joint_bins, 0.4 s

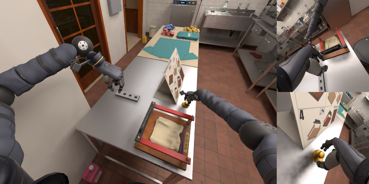R joints 66 18 -87 37 60 -35 31, 743 -203 37, 0 0 -100, 100 4 0, 45, tips 15 17 125, 24 77 125, 6 77 125, -10 40 66, -21 39 59. L joints 76 61 -65 103 112 -77 -45, 481 218 318, 0 0 -100, -8 100 0, 8, tips 15 -30 124, 15 -63 125, 6 -44 74, -10 -40 66, -21 -39 60. Torso joints 795. Base. Head 14 45. Camera 129 20 689, 69 17 -71, 24 -97 0

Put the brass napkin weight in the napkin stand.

126 125 129 122 130 131 124 124 128 128 128 128 128 128 128 128 128 128 128 128 128 128 128 128 128 128 128 128 128 128 22 128 128 128 128 128 128 128 128 128 128 128 128 128 128 128 128 128 128 128 128 128
